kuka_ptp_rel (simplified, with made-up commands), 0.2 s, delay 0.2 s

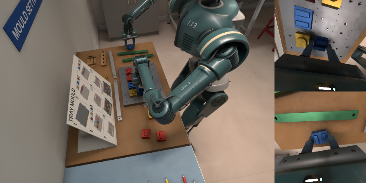R joints 50 82 -74 107 -103 69 -70, 359 -425 27, 0 0 -100, 99 12 0, 45. L joints 62 25 -86 113 -116 93 -3, 342 44 50, 0 0 -100, -100 -1 0, 46. Torso joints 431. Base. Camera 426 718 832, -5 -65 -76, -99 15 -6

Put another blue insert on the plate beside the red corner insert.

R: PTP_REL {A1 1.45, A2 -2.55, A3 1.18, A4 5.11, A5 -1.02, A6 4.37, A7 -4.89}
R: GRIP(35.8)
L: PTP_REL {A1 0.97, A2 7.63, A3 1.21, A4 3.13, A5 2.38, A6 -0.63, A7 -6.77}
